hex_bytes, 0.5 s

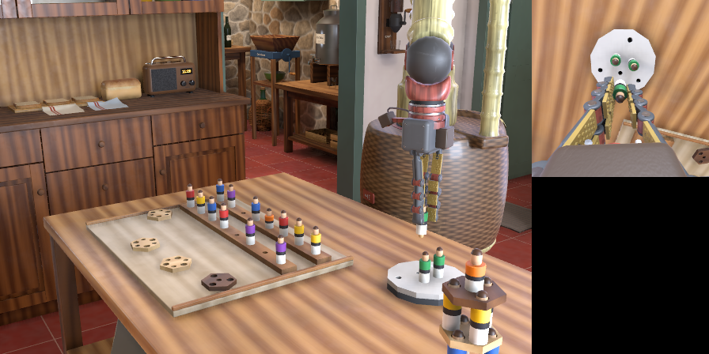R 283 391 1108, 1 100 0, -63 0 -77, 18. Base. Camera 537, 0 28 96, 100 2 0

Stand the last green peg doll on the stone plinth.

7FA7FC99E800800800FF6800800800
